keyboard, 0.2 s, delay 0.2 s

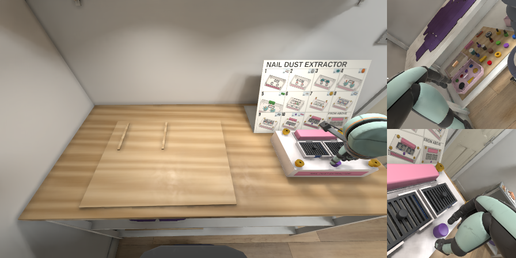R 470 417 233, 0 100 0, 96 0 27, 20, tips 13 17 105, 12 62 106, 6 37 62. L -332 842 -103, 0 100 0, 0 0 -100, 81, tips 13 10 103, 18 -89 104, 3 -89 105. Base. Head 0 38. Camera 1312, 0 75 66, 100 0 0

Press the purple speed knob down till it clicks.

R> a3 f4 s1
